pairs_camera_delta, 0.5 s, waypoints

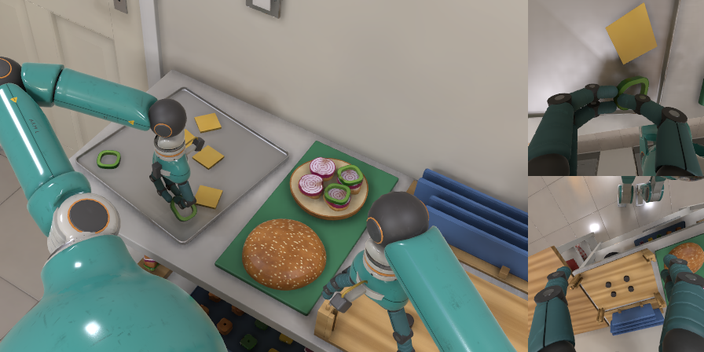R 151 211 1012, -4 67 74, -63 -59 50, 126, tips 0 -75 146, 12 74 147, -12 74 147. L -186 50 1467, -3 67 74, 69 55 -47, 0, tips 0 10 130, 12 -6 131, -12 -6 131. Base. Camera 1168, 4 -67 -74

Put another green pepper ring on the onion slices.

R: position x=+0 y=+0 z=+0 | L: position x=+56 y=-43 z=-32 rotation rx=+0.1 ry=-0.6 rz=-0.6 thumb thumb_x=+0 thumb_y=-3 thumb_z=-1 index index_x=+0 index_y=+1 index_z=+0 middle middle_x=+0 middle_y=+1 middle_z=+0
